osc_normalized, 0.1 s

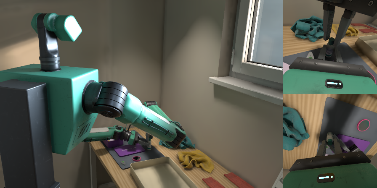R 645 -250 88, 0 0 -100, -94 35 0, 26. L 640 -241 52, 24 -92 -31, -97 -25 -1, 25. Base. Camera -774 -633 812, 92 28 -28, 30 -95 2

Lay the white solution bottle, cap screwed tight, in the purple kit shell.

[0.004, 0.002, 0.003, -0.010, -0.010, 0.040, 0.42, 0.000, 0.000, 0.000, 0.000, 0.000, 0.000, 0.65, 0.000, 0.000, 0.000]
